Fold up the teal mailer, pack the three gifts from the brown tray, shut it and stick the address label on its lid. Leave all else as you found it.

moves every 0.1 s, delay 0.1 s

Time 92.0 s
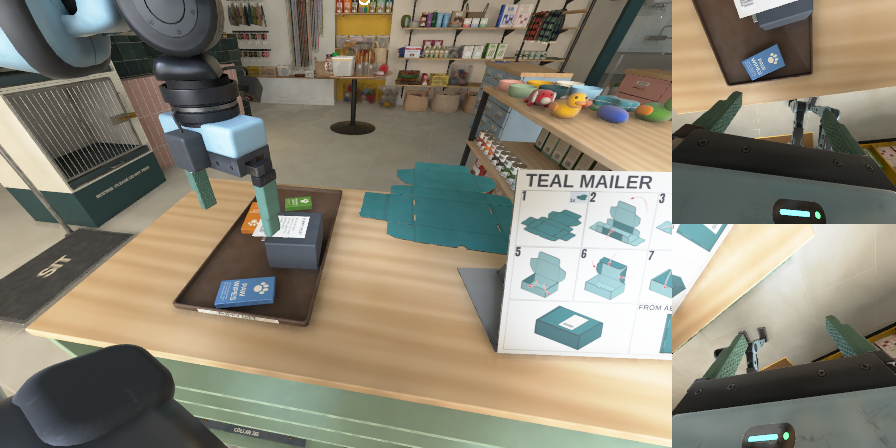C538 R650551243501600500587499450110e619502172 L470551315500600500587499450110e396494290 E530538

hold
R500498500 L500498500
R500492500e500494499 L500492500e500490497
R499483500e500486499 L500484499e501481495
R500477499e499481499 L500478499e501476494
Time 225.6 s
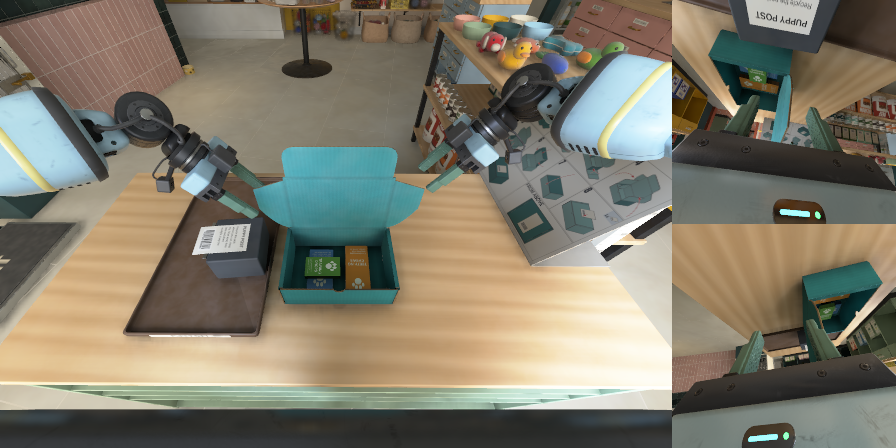C550 R552591353441581499501500400061e611534282 L464591338565576501498500600058e384541276 E500550

R482500498500500506500 L538492499501500492500
R483499499500500506500 L538492500500500492500
R485501499500500506500 L535494500500500492500
R490499500500500504500 L522496500500500495500
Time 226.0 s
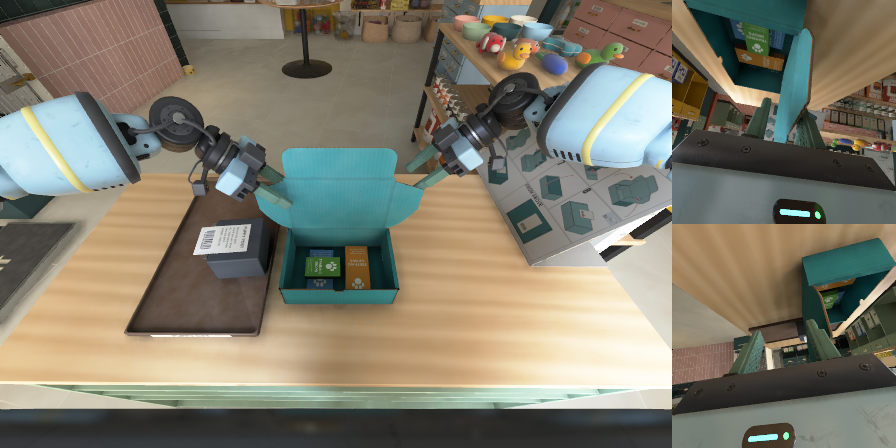C550 R544592353434575499501500400061e610537284 L481589338573568501499500600036e390544281 E500550

R496500499 L507498500500500498500
L500499500
hold
L500500500500500500464
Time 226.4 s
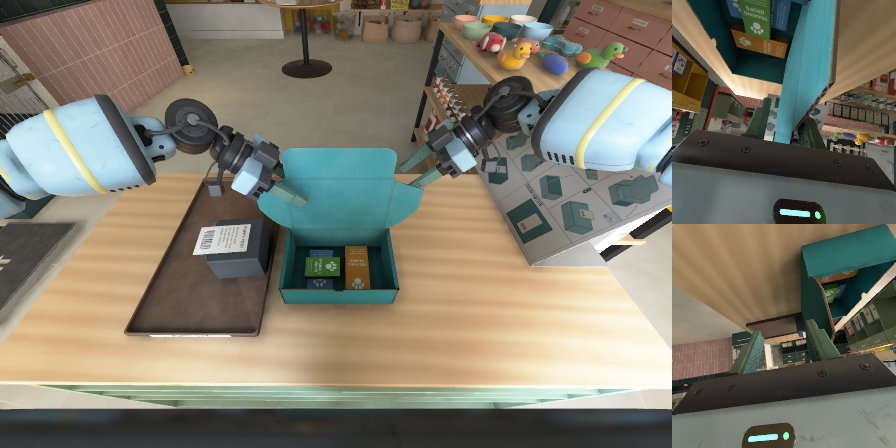C550 R542591353432573499501500400061e609538284 L486588338576565501499500600036e392545282 E500550

L500500501
L500500502
L500500502
R501500498 L500501502
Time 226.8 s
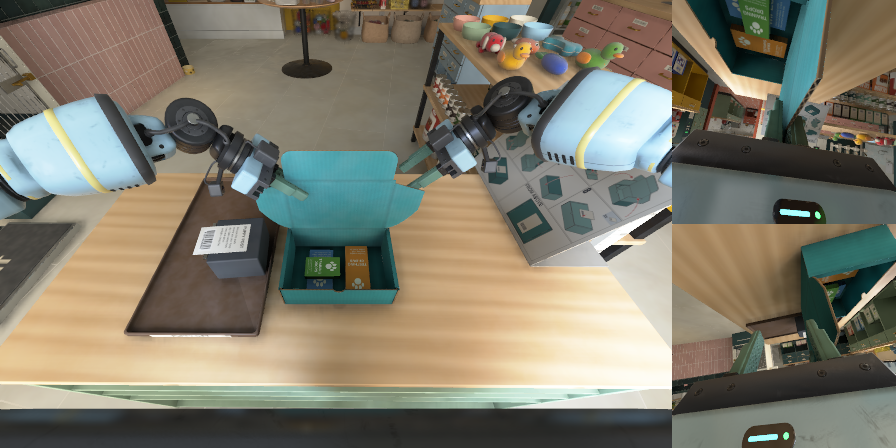C550 R542591353432573499501500400061e609538284 L486587339576565501498500600003e393545282 E500550

R502500488
R502500478
R497500474500500501500e519494486
R490500475500500504500e515497489
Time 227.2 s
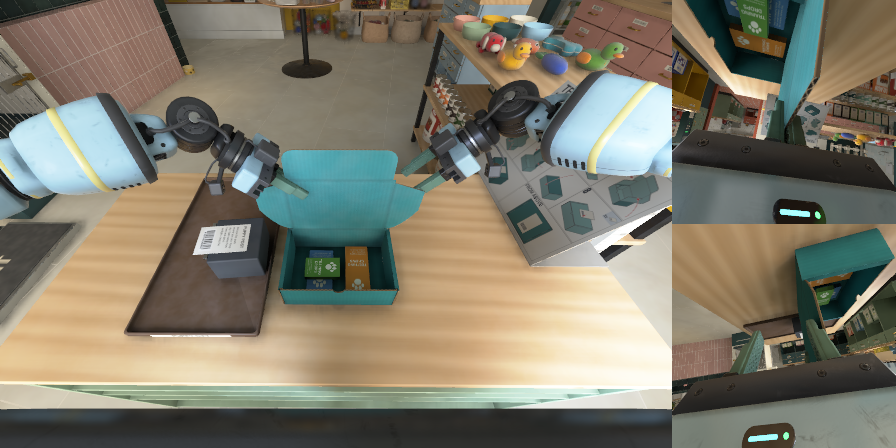C550 R542591348432573499501500400060e614537281 L486587339576565501499500600003e393545283 E500550

R481500478499500507500e511503491
R474499482499500510500e505510497
R470499486500500511500e502512499
R471500488500500511500e499513502
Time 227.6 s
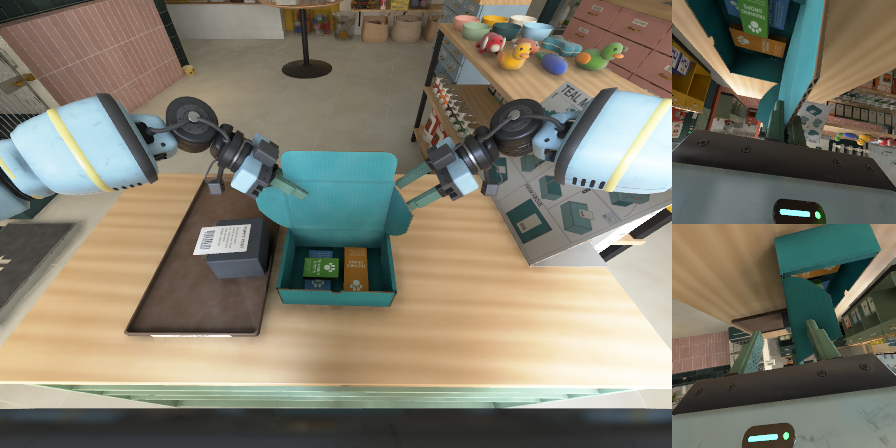C550 R536592339426567499501500400060e619538277 L486588339577564500500500600003e393546283 E500550

R473499495499500509500
R476500503499500506500
R484500506
R492500503500500502500
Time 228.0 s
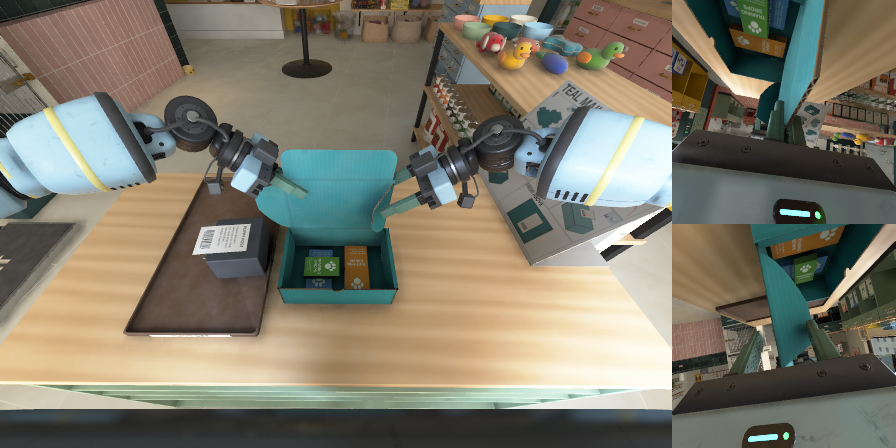C550 R525591336418557499501500400061e617542279 L486587339576565501499500600003e393545283 E500550

hold
R499500500
hold
hold
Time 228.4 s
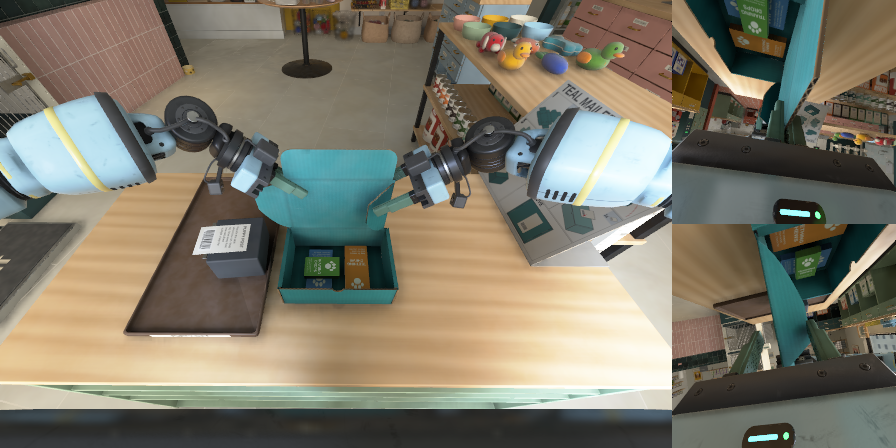C550 R522591337417556499501500400061e615543280 L486587339576565501499500600003e393545283 E500550

R499500501500500500460
R499500502500500500460
R499501503500501500460
R499501503500501500470
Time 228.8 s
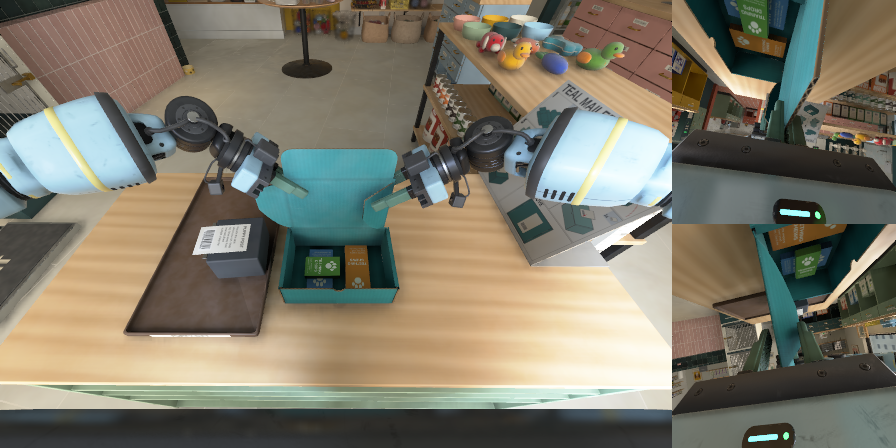C550 R522591337417556499502500400029e615543280 L486587339576565502498500600003e393545283 E500550

R499500503
R499500502
R499500502
hold
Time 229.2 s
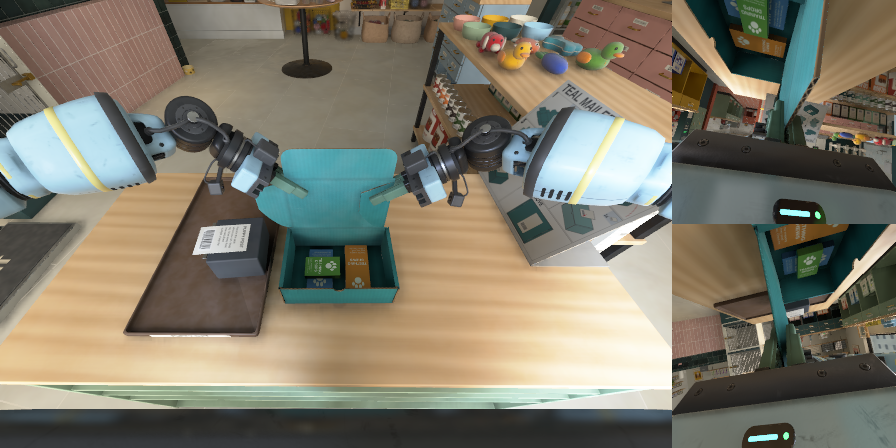C550 R522591338417556499501500400008e614544280 L486587339576565502498500600003e393545283 E500550

hold
L501501499500501500540
L501501499500501500540
L501501499500501500540
hold
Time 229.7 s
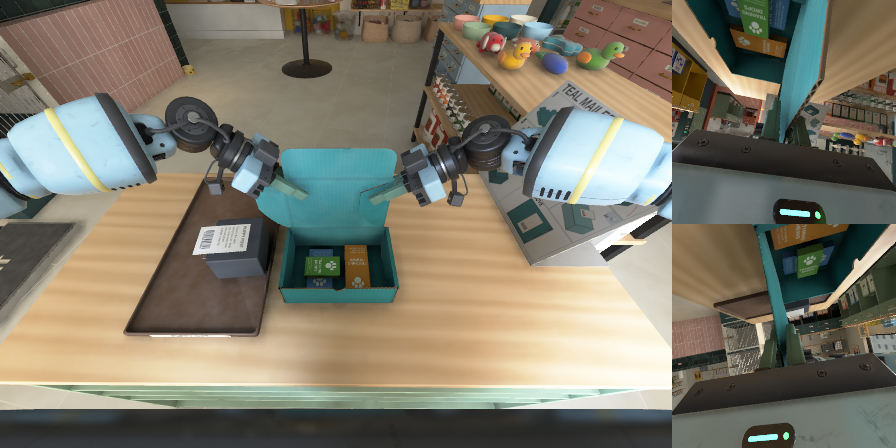C550 R521591338417556499501500400008e614544281 L486587339576565501498500600018e393545283 E500550

hold
hold
L497500500
L486503500500500501500
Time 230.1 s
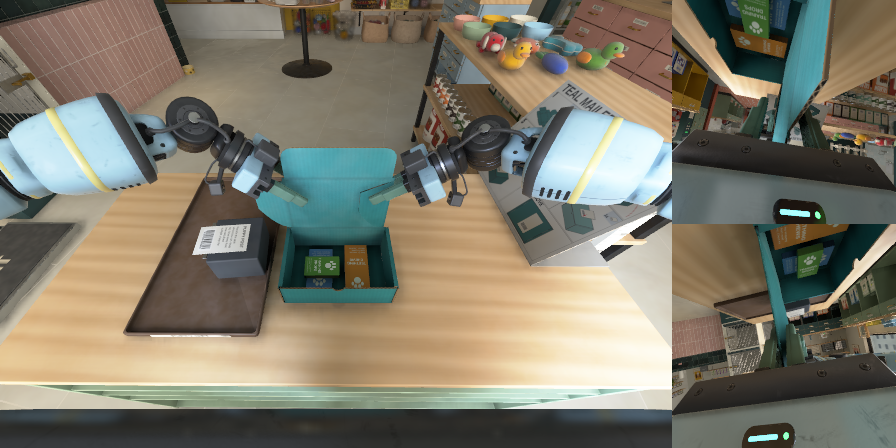C550 R521591338417556499501500400008e614544281 L486587339576565501499500600043e393545282 E500550

L473507500500500502500e487498490
L467509499500500504500
L467509497500500505500
L469508491500500507500
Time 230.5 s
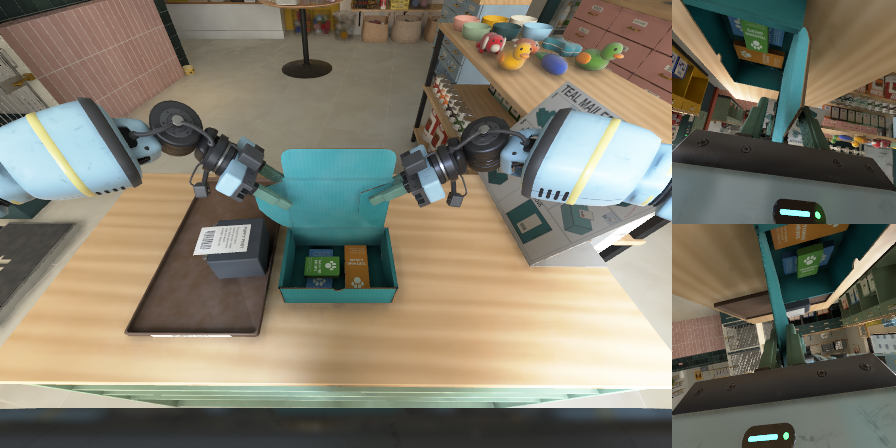C550 R521592338417556499501500400008e614544281 L476590339574567501499500600043e388545279 E500550

L473506485500500508500
L485503477
L499501471500500500500
L513501471500501495500
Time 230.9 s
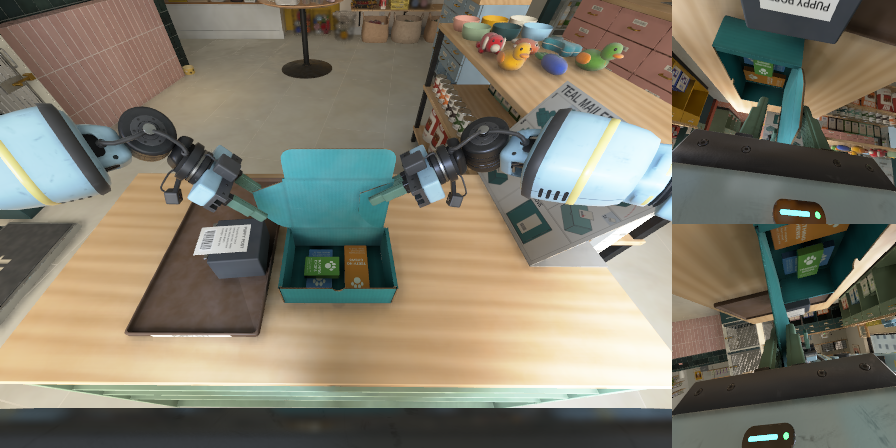C550 R521592338417556498502500400009e614544281 L466593331568573502498499600044e379544271 E500550

L524500474499501491500
L532500480499501488500e500510500
L535500486499501487500e505512505
L535500497500501489500e512514511
